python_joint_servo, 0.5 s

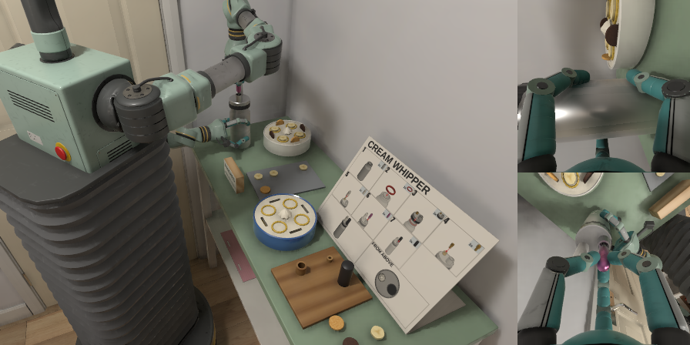R joints 95 17 -84 71 -130 122 31, 585 -85 282, -1 1 -100, -95 31 1, 12, tips 0 -14 146, 12 7 145, -13 7 146. L joints 22 4 -48 85 -31 -25 93, 598 -97 88, 86 -50 -10, -33 -40 -86, 77, tips 0 42 145, 30 -12 144, -55 -36 146. Torso joints 469. Base. Camera -393 -762 813, 67 40 -62, 52 -85 1
right.servo_j([1.656, 0.291, -1.463, 1.238, -2.267, 2.130, 0.538])
right.gripper.move(0.012)
right.move_thumb(0.000, -0.014, 0.146)
right.move_index(0.012, 0.007, 0.145)
right.move_middle(-0.013, 0.007, 0.146)
left.servo_j([0.379, 0.069, -0.841, 1.476, -0.544, -0.433, 1.619])
left.gripper.move(0.077)
left.move_thumb(0.000, 0.042, 0.145)
left.move_index(0.030, -0.012, 0.144)
left.move_middle(-0.055, -0.036, 0.146)
torso.move(0.469)
base.move(0.000, 0.000, 0.000)

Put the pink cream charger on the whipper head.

right.servo_j([1.635, 0.296, -1.462, 1.249, -2.273, 2.112, 0.552])
right.gripper.move(0.000)
right.move_thumb(0.000, -0.006, 0.142)
right.move_index(0.000, 0.002, 0.139)
right.move_middle(-0.002, 0.000, 0.139)
left.servo_j([0.376, 0.067, -0.837, 1.476, -0.554, -0.427, 1.620])
left.gripper.move(0.062)
left.move_thumb(-0.001, 0.031, 0.143)
left.move_index(0.002, -0.015, 0.135)
left.move_middle(-0.008, -0.008, 0.137)
